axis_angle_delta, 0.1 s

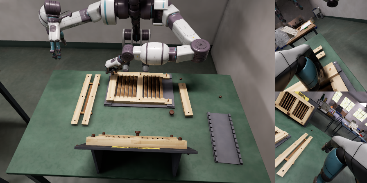R 501 -459 279, 0 0 -100, 100 0 0, 119, tips 21 -14 152, 30 130 154, 6 130 155. L 492 -141 64, -3 -3 -100, 0 100 -3, 0, tips 30 -55 100, 26 -60 154, 8 -54 93. Base. Camera 1493 80 1055, -64 -3 -76, -4 100 0

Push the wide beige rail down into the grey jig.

right position: 0.1 0.0 0.0; thumb: 0.0 0.0 0.0; index: 0.0 0.0 0.0; middle: 0.0 0.0 0.0
left thumb: 0.0 0.0 0.0; index: 0.0 0.0 0.0; middle: 0.0 0.0 0.0
base: 0.0 0.0 0.0
